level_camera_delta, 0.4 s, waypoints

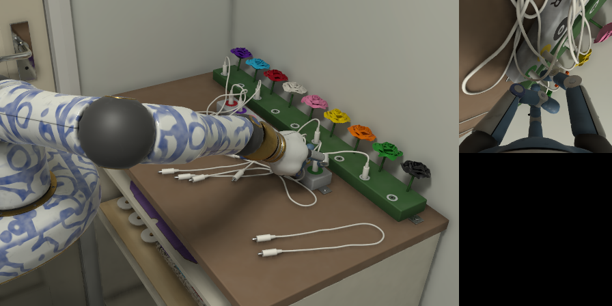R 197 682 1005, 62 58 53, 44 -81 38, 26, tips 0 28 102, 15 9 146, -15 9 146. Base. Camera 1585, 2 55 83, 100 -4 0

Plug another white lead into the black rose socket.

R478464472495500513499t500500499i500500499m501500499 B500500500
